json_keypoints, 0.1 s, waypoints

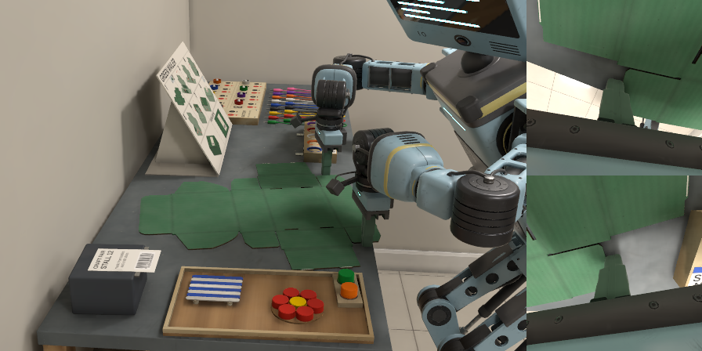R 449 -149 12, 1 -2 -100, 10 -99 2, 0. L 408 231 12, 0 1 -100, 10 -99 -1, 0. Base. Camera 673 1438 665, -4 -92 -39, -100 3 2
{"right": {"points": [447.8, -146.3, 132.2, 447.7, -138.9, 12.0, 449.7, -158.8, 12.5]}, "left": {"points": [407.8, 230.0, 132.1, 408.6, 221.1, 12.0, 406.6, 241.0, 12.2]}, "base": [0.0, 0.0, 0.000]}

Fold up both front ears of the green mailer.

{"right": {"points": [417.3, -138.6, 133.3, 416.2, -129.6, 13.2, 418.2, -150.0, 13.4]}, "left": {"points": [376.8, 233.9, 133.1, 377.1, 224.6, 13.0, 375.0, 245.0, 13.2]}}
